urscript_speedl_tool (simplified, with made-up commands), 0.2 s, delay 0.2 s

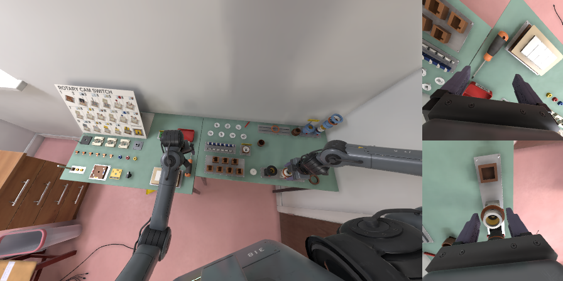R 407 745 132, 0 100 2, -4 2 -100, 59. L -144 695 211, 0 100 0, -94 0 -33, 94. Base. Camera 821, 0 92 39, 100 0 0

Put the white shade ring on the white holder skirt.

right: speedl(in_tool([0.000, -0.001, -0.050, 0.00, 0.00, 0.00]), a=5)
right: rq_move(72)
left: speedl(in_tool([0.000, 0.000, 0.000, 0.00, 0.00, 0.00]), a=5)
left: rq_move(0)
set_base([0.000, 0.000, 0.00])
